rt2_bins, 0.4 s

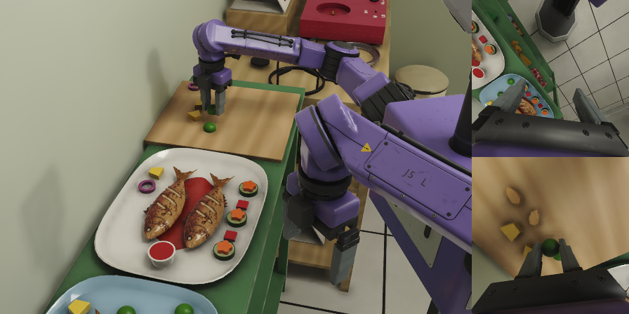R 395 -604 58, 0 0 -100, -70 72 0, 35. L 369 139 266, 0 0 -100, -37 93 0, 94. Base. Camera 589 638 844, -16 -78 -61, -98 21 0

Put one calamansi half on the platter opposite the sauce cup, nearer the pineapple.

0 156 190 137 127 128 134 160 128 128 128 128 128 128 0 128 128 128
